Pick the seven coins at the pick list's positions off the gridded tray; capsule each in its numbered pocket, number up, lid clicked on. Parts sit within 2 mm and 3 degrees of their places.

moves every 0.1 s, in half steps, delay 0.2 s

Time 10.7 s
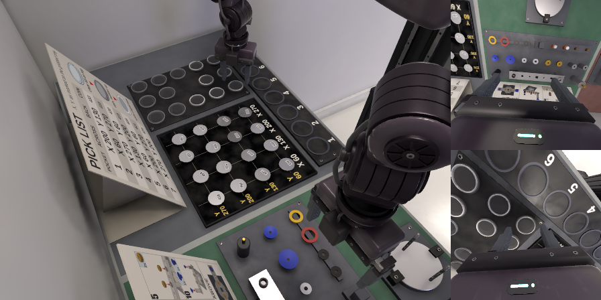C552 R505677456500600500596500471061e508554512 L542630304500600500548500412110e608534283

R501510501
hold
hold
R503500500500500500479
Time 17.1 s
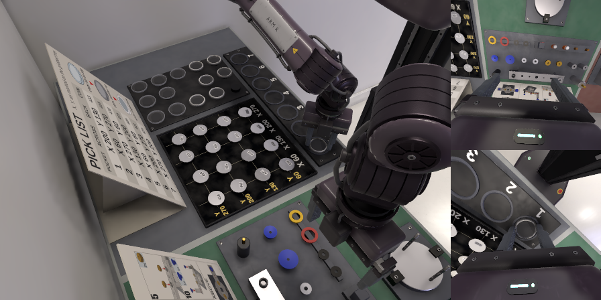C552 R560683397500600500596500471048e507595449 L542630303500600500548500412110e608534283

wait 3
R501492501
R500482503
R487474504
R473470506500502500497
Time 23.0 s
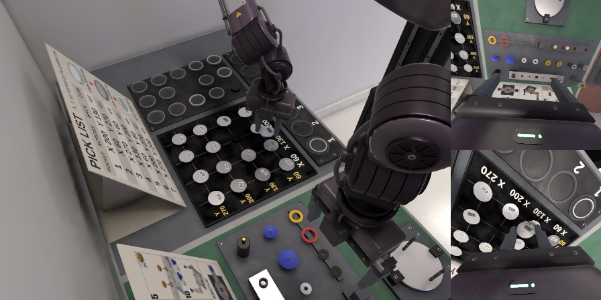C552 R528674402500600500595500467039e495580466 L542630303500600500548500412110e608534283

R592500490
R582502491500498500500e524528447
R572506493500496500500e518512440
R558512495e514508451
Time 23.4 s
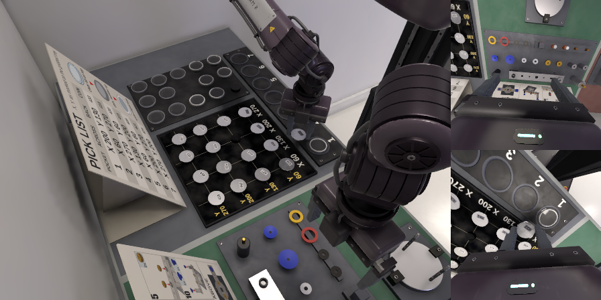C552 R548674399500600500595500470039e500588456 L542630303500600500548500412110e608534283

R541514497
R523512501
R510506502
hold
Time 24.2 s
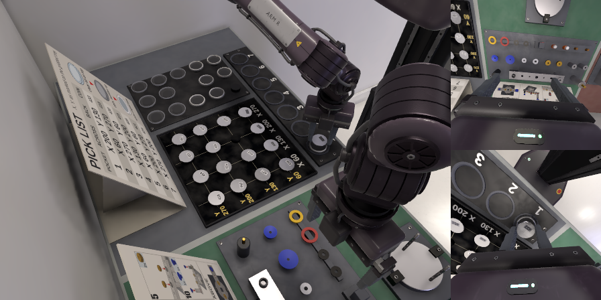C552 R560678397500600500596500471039e505592445 L542630303500600500548500412110e608534283

R501516504
R501512504
R500508503
R501504501
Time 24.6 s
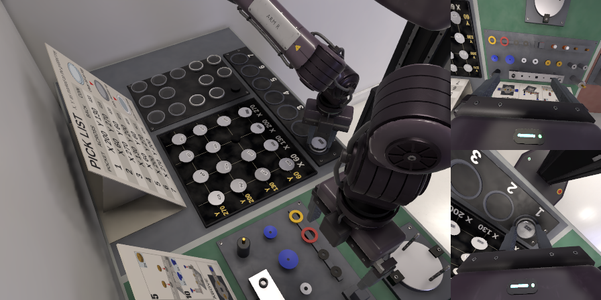C552 R560681397500600500596500471039e505593446 L542630303500600500548500412110e608534283

R503502503
R503500503500500500510
hold
hold
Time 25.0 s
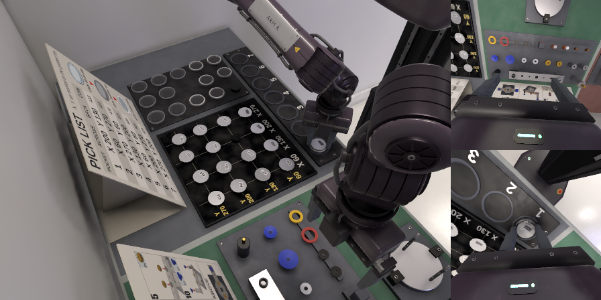C552 R560682397500600500596500471039e505593446 L542630303500600500548500412110e608534283

hold
hold
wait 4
R500492503
R497484503
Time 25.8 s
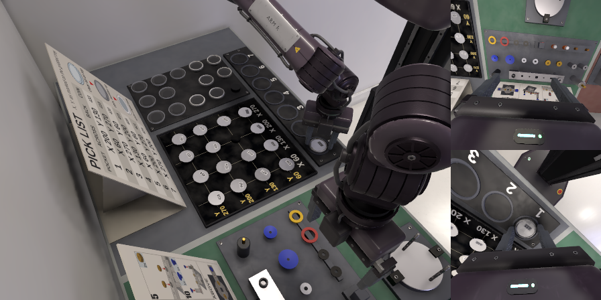C552 R560682397500600500596500471049e506593446 L542630303500600500548500412110e608534283

R486476508
R467470514500500500515
R440474523
R414480531
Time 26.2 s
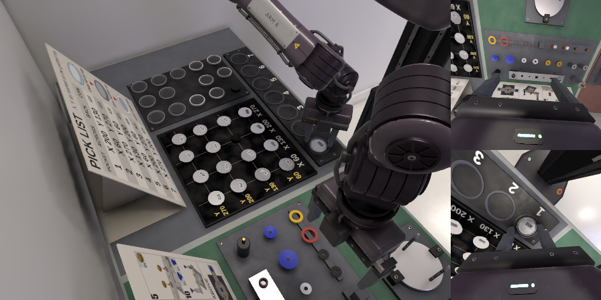C552 R559679398500600500596500471049e504592447 L542630303500600500548500412110e608534283

R403488536e457446571
R398496538e464446572
R398498538e474450571
R400498536e484454567
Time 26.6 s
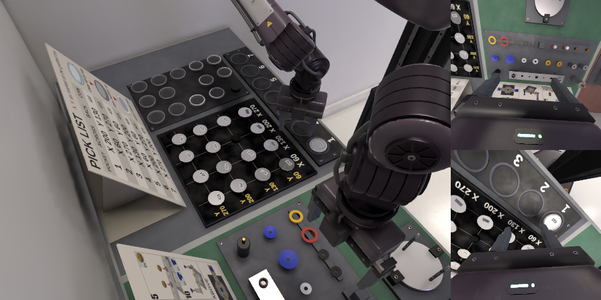C552 R541674404500600500596500471064e496583459 L542630303500600500548500412110e608534283

R398498538e489454562
R397500539
R395500538
R397500536
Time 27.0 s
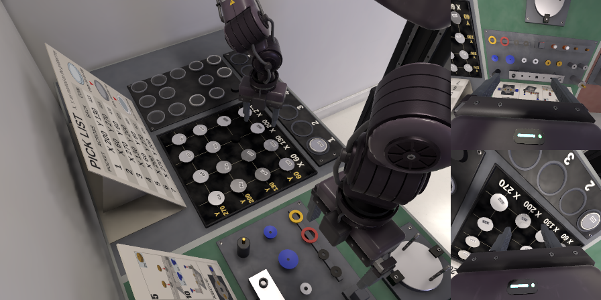C552 R518674412500600500596500471064e492572475 L542630303500600500548500412110e608534283

R398500538
R398498538
R400498536
R401500535e494482503
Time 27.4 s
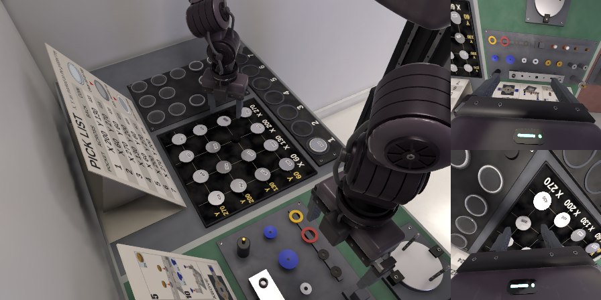C552 R495674421500600500596500471064e492565484 L542630304500600500548500412110e608534283

R407500532e492484494
R417502531
R437506523
R457506516
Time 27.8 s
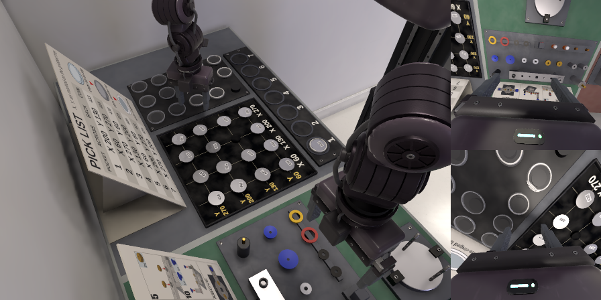C552 R473674429500600500596500471064e491561486 L542630304500600500548500412110e608534283

R476504509
R490504504
hold
hold
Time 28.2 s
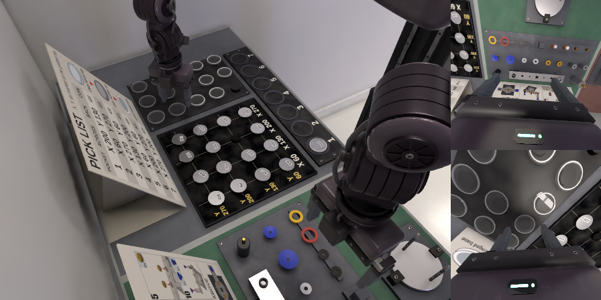C552 R462676433500600500596500471064e491561485 L542630304500600500548500412110e608534283

hold
hold
hold
hold
R501498501
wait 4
R503498500
hold
hold
hold
R503512500
R504526502
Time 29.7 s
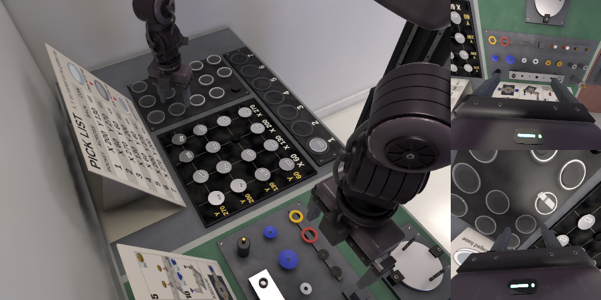C552 R461676433500600500596500471064e491561485 L542630304500600500548500412110e608534283

R503528503
R503520500
R503510500
hold
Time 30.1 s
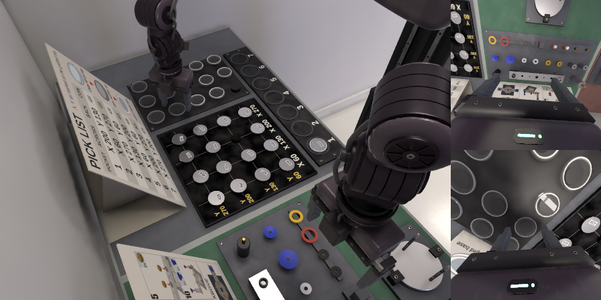C552 R462681433500600500596500471064e491564483 L542630304500600500548500412110e608534283

hold
R501498501500500500478
R501500501
hold
hold
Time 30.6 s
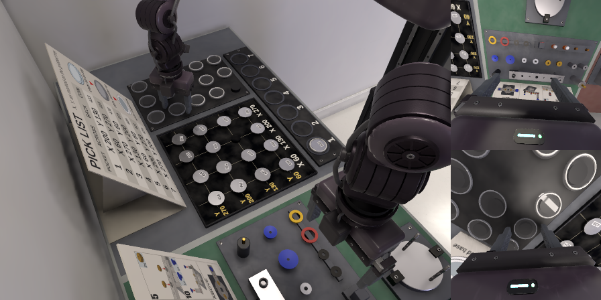C552 R462682433500600500596500471064e491565482 L542630304500600500548500412110e608534283

hold
hold
hold
hold
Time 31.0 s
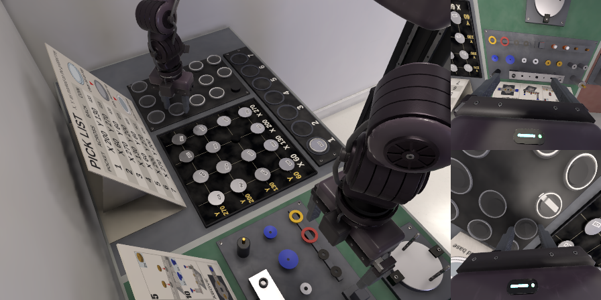C552 R462682433500600500596500471050e491565482 L542630304500600500548500412110e608534283

R501492501
R506482500
R517472495
R534468490
R561472481
R587478473e501494507
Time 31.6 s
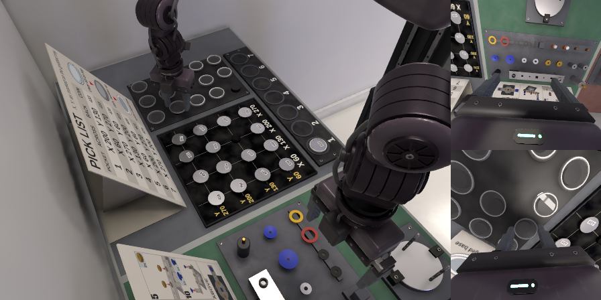C552 R463679432500600500596500471050e491563484 L542630304500600500548500412110e608534283

R600486467
R603492464
R606498464
R604500465
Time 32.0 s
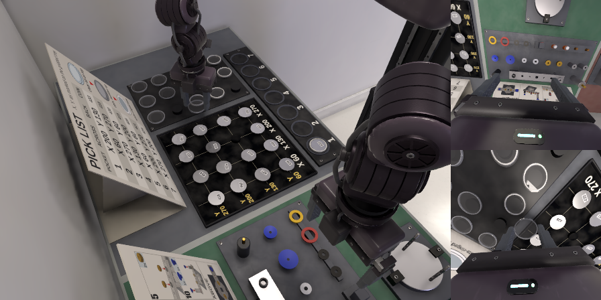C552 R480674426500600500596500471050e492562486 L542630304500600500548500412110e608534283

R604500465
R607498465e496528457
R604498465e497530450
R604500465e502536443
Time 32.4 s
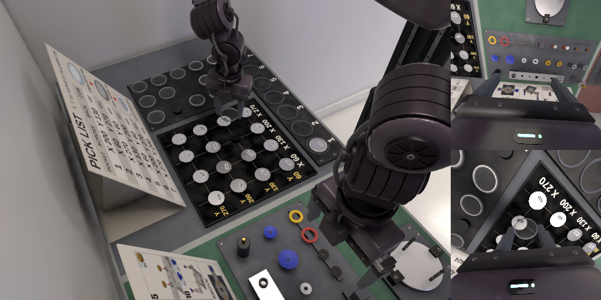C552 R503674417500600500596500471050e492568482 L542630304500600500548500412110e608534283

R606500467e508542438
R606500467e514546433
R603498467e519546427
R600500467e527546423
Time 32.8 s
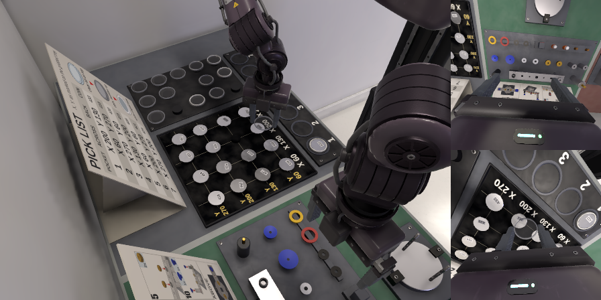C552 R527674409500600500596500471050e493576470 L542630303500600500548500412110e608534283

R594504469e534544428
R584506473e538538435
R564510481e531530452
R546514487e525522468
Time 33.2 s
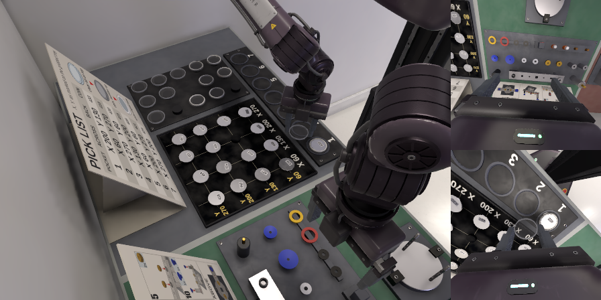C552 R549674401500600500596500471050e498586453 L542630303500600500548500412110e608534283

R527510494e515512484
R513506499
hold
hold
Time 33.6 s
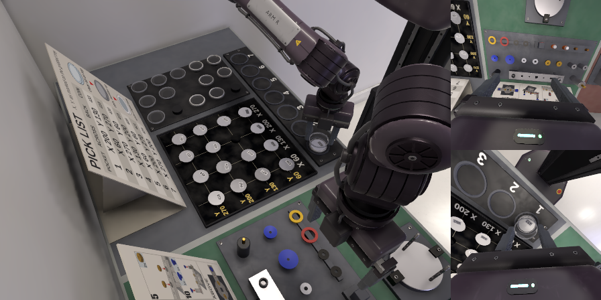C552 R559677397500600500596500471050e504592445 L542630303500600500548500412110e608534283

hold
hold
hold
hold
hold
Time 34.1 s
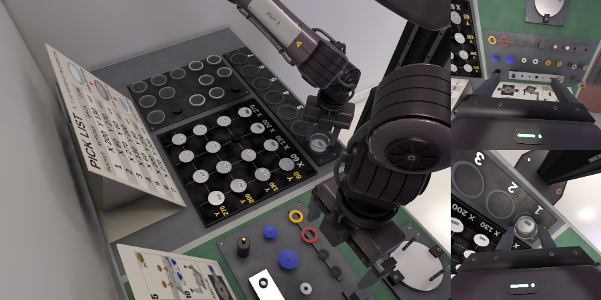C552 R560677397500600500596500471050e505592445 L542630303500600500548500412110e608534283

hold
R500508506
R500518506
R500518503
R501512501
R501508501
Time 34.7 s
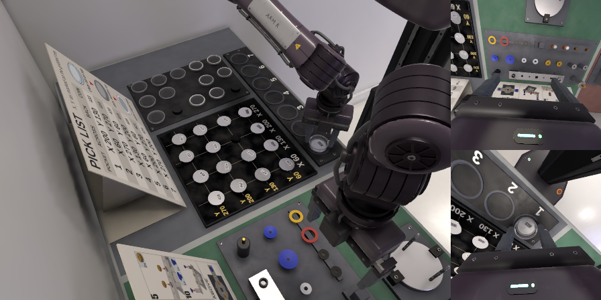C552 R560680397500600500596500471050e505592445 L542630303500600500548500412110e608534283

R503506503
R501508504
R500510503
R500514503
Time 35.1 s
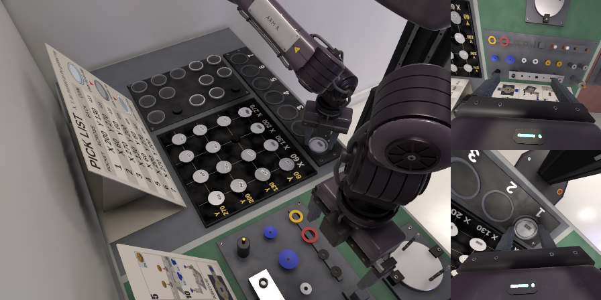C552 R560682397500600500596500471050e505593445 L542630303500600500548500412110e608534283

R500518503
R500518503
hold
hold
R500508503
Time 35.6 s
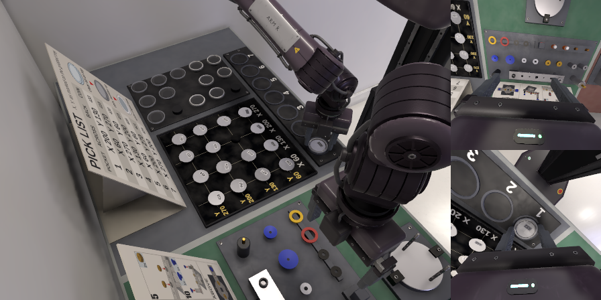C552 R560682397500600500596500471050e506593446 L542630304500600500548500412110e608534283

R500500503500500500510
hold
R501500504
hold
hold
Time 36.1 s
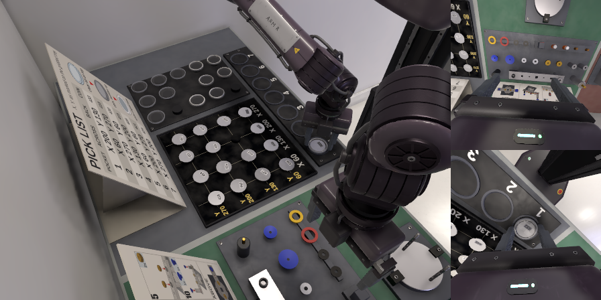C552 R560682397500600500596500472050e506593446 L542630303500600500548500412110e608534283

hold
hold
hold
R500492503
R498482504
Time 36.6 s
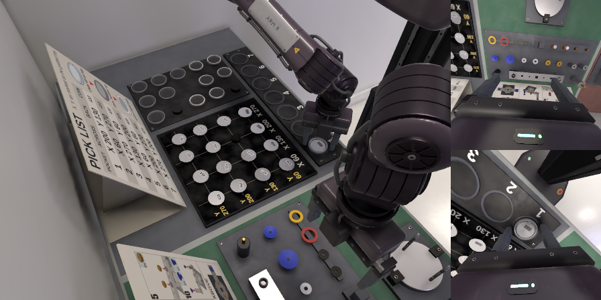C552 R560682397500600500596500471060e506593446 L542630303500600500548500412110e608534283

R488474511
R475470520
R452472537e463466543
R432478553e454454568
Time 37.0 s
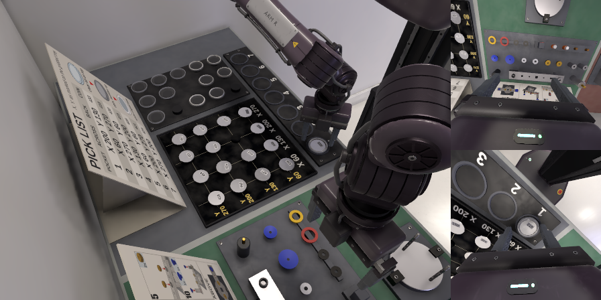C552 R558678399500600500596500471060e504592447 L542630303500600500548500412110e608534283

R422488560e459450585
R420496561e469448592
R419498562e479446591
R419498562e489446590
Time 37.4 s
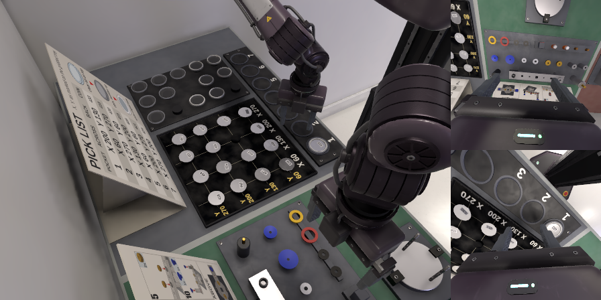C552 R543674410500600500596500471060e496583461 L542630303500600500548500412110e608534283

R419500560e497448588
R419500560e503448579
R419500562e510452573
R419500562e513454564
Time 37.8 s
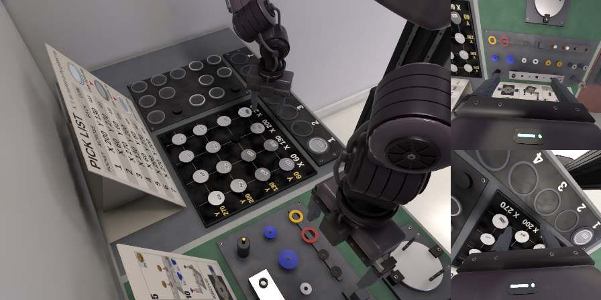C552 R524674424500600500596500471060e494571482 L542630304500600500548500412110e608534283

R417500561
R419500560
R426500556
R436500549
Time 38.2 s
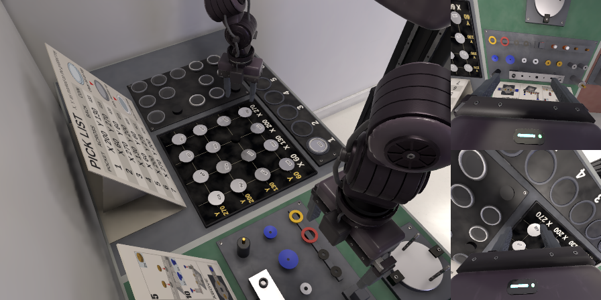C552 R506674437500600500596500472060e497561497 L542630304500600500548500412110e608534283

R449500537
R464502526
R481504515
R494502508
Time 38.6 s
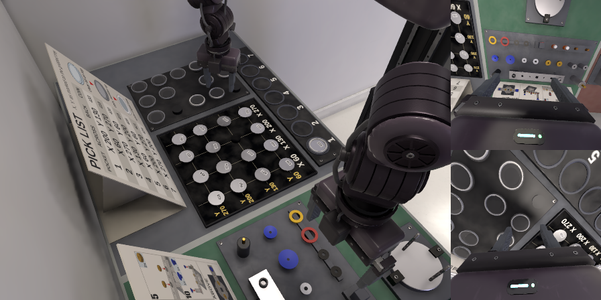C552 R492674447500600500596500471060e501556504 L542630304500600500548500412110e608534283

R498500504
hold
hold
hold
hold
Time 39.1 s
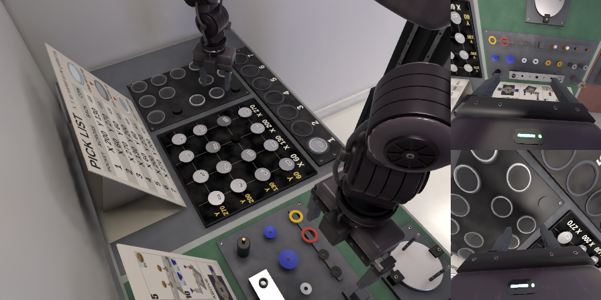C552 R490675449500600500596500471060e501556504 L542630304500600500548500412110e608534283

R503498500
R504498499
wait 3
R503514500
R503526500
